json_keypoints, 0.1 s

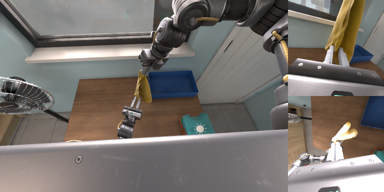R 472 -25 436, 6 41 -91, 38 -85 -36, 2. L 446 19 206, 94 -33 -3, -33 -94 0, 17. Base. Camera 115 -4 855, 48 -3 -88, -6 -100 0
{"right": {"points": [465.4, -73.5, 545.5, 468.1, -15.3, 440.0, 476.5, -34.2, 432.1]}, "left": {"points": [333.0, 58.7, 210.1, 439.9, 1.1, 206.1, 452.4, 36.4, 206.1]}, "base": [0.0, 0.0, 0.000]}

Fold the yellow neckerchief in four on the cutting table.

{"right": {"points": [465.4, -73.3, 545.4, 467.5, -13.8, 440.4, 477.0, -35.2, 431.5]}, "left": {"points": [334.1, 58.6, 209.9, 442.0, 3.9, 206.0, 452.4, 33.5, 206.0]}}
